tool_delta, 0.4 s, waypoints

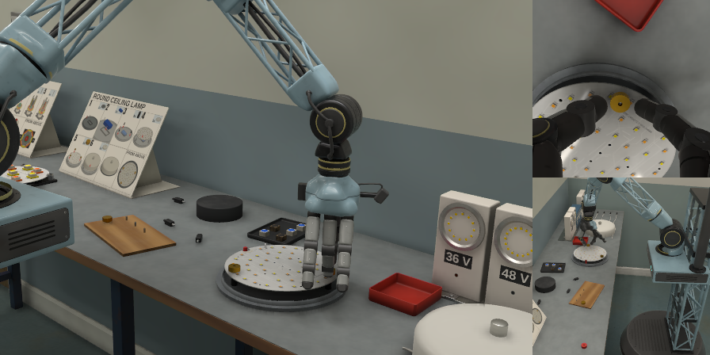R 133 503 1210, 0 100 0, -16 0 -99, 29, tips 0 -28 176, 30 115 166, 0 25 178, -30 116 164. Camera 570, 1 27 96, 100 -2 0

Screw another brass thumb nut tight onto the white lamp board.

R501500499500500409501t500500500i500506495m500500500r500510492
